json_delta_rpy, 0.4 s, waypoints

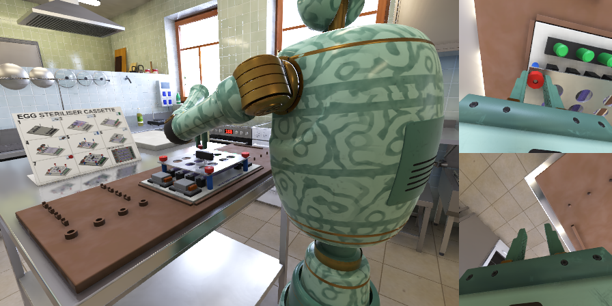R 519 -336 164, 0 0 -100, 0 100 0, 34. L 558 154 103, 0 0 -100, -95 -31 0, 28. Base. Camera -316 561 323, 82 -51 -26, -54 -84 -3

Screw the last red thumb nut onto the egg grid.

{"right": {"position": {"x": 0.5, "y": 0.3, "z": -0.3}}, "left": {"position": {"x": 0.5, "y": -0.1, "z": -0.5}, "rotation": {"roll": -0.2, "pitch": -0.4, "yaw": -18.0}, "grip": 0.00}}
